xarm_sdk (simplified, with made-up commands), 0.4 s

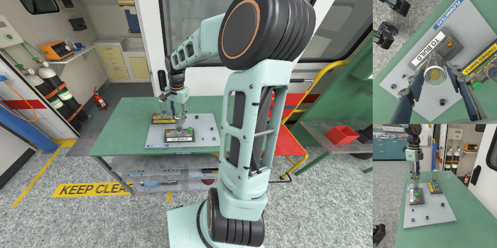R 497 48 172, 0 0 -100, 66 76 0, 51. Camera -1 117 629, 69 -15 -71, -22 -98 0
arm.set_servo_cartesian([496.9, 48.3, 172.0, 179.9, -0.3, 139.0])
arm.set_gripper_position(312)

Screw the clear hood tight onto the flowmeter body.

arm.set_servo_cartesian([497.0, 48.6, 171.9, 180.0, -0.3, 182.8])
